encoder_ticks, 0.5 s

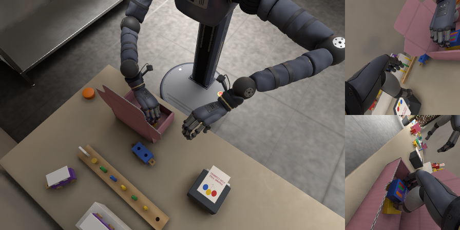R joints 44 5 -48 76 55 -59 -54, 579 106 48, 35 13 -93, -2 99 14, 53, tips 15 12 124, 21 80 126, 4 81 126, -13 76 122, -27 75 110. L joints 77 80 -89 114 52 -25 15, 568 330 182, 46 7 -88, -74 58 -34, 68, tips 15 -5 125, 21 -88 125, 4 -88 125, -12 -89 122, -27 -90 109. Torso joints 652. Base. Camera 863 446 898, -37 -27 -89, -61 79 1
2547,2101,1499,2915,2672,1380,1439,53,15,12,124,21,80,126,4,81,126,-13,76,122,-27,75,110,2928,2957,1038,3345,2636,1767,2220,68,15,-5,125,21,-88,125,4,-88,125,-12,-89,122,-27,-90,109,652,0,0,2048

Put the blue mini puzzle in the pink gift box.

2548,2099,1498,2910,2672,1377,1439,68,15,5,124,21,88,126,4,88,126,-12,91,121,-27,87,110,2929,2957,1038,3345,2636,1767,2220,68,15,-5,125,21,-88,125,4,-89,125,-12,-89,122,-27,-90,109,652,0,0,2048
